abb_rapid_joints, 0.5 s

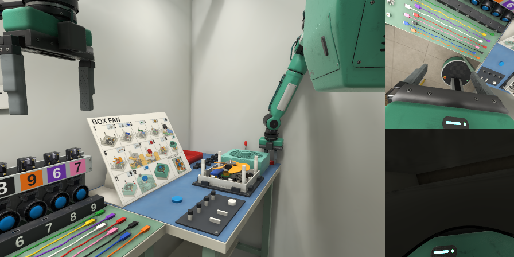R joints 28 95 -97 91 72 -24 117, 191 -733 17, -4 -18 -98, -98 21 0, 31. L joints 67 48 -64 113 79 -103 61, 529 228 322, 0 0 -100, 0 -100 0, 110. Torso joints 792. Base. Camera 228 511 336, 29 -95 -13, -96 -30 1
T_ROB_R: MoveAbsJ [28.4,95.1,-96.7,91.3,71.7,-24.4,117.2], vmax, fine, tool0;
T_ROB_R: g_MoveTo 30.9;
T_ROB_L: MoveAbsJ [67.1,47.9,-64.4,113.3,79.0,-103.2,60.7], vmax, fine, tool0;
T_ROB_L: g_MoveTo 110.0;
Set_torso [792.2];
Set_base [0.0,0.0,0.0];

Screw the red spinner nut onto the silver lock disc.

T_ROB_R: MoveAbsJ [28.6,96.5,-96.2,92.6,72.7,-25.2,116.1], vmax, fine, tool0;
T_ROB_R: g_MoveTo 21.2;
